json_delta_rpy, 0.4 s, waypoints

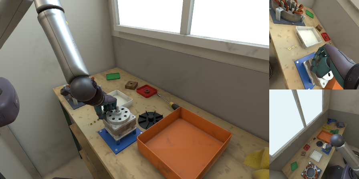R 421 -161 928, 0 0 -100, 81 58 0, 0, tips 17 35 106, 19 56 107, 6 44 64, -10 42 57, -22 41 52. Base. Camera 221 -652 1360, 51 69 -51, 78 -62 -5

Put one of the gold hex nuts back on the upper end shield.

{"arm": {"position": {"x": -0.1, "y": -0.2, "z": -0.5}, "rotation": {"roll": 0.0, "pitch": 0.0, "yaw": -1.6}, "grip": 0.01, "thumb": {"thumb_x": 1.0, "thumb_y": 4.0, "thumb_z": -1.0}, "index": {"index_x": 1.0, "index_y": -2.6, "index_z": -1.1}, "middle": {"middle_x": 0.0, "middle_y": 0.1, "middle_z": 0.1}, "ring": {"ring_x": -0.1, "ring_y": 0.2, "ring_z": -0.3}, "little": {"little_x": 0.9, "little_y": -1.4, "little_z": 1.3}}, "base": {"forward": 0.1, "left": -0.8, "turn_left": 0.0}}
